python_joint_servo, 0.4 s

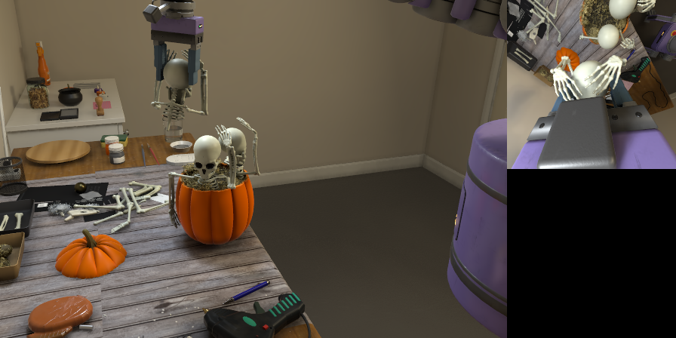R joints 2 26 -6 -1 4 34 78, 752 100 429, 7 3 -100, -92 -38 -7, 61. Torso joints 253. Base. Camera 35 815 638, 54 -75 -39, -81 -59 1
arm.servo_j([0.038, 0.449, -0.109, -0.010, 0.064, 0.585, 1.365])
arm.gripper.move(0.061)
torso.move(0.253)
base.move(0.000, 0.000, 0.000)

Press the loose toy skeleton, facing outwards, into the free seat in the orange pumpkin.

arm.servo_j([-0.086, 0.461, -0.033, -0.028, -0.115, 0.585, 1.043])
arm.gripper.move(0.051)
